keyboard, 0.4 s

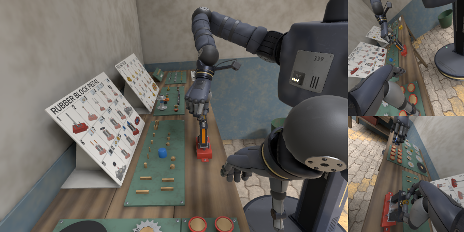R 77 318 646, 0 100 1, -47 1 -89, 5, tips 18 32 106, 18 61 108, 6 43 70, -9 40 62, -21 39 56. L 134 306 282, -1 100 0, 20 0 -98, 96, tips 15 12 123, 21 -106 124, 4 -106 125, -13 -107 122, -28 -104 102. Base. Camera 447, -3 42 91, 100 7 0

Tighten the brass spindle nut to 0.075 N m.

R> a1 r1 s1 q16 x5 thumb 2 18 -10 index 3 -16 -10 middle 0 0 -4 ring -1 0 -4 little 0 1 -4
